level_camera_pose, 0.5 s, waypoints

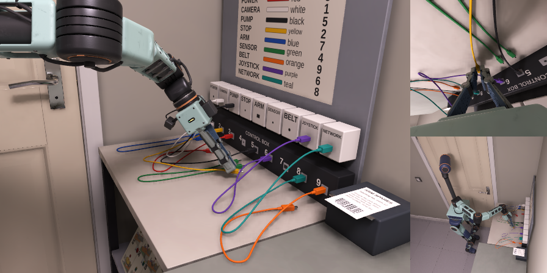R 65 362 831, 57 82 -9, 17 0 99, 10. Base. Camera 405, 0 33 94, 100 -1 0
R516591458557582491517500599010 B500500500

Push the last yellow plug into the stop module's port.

R486555463557582501498500600000
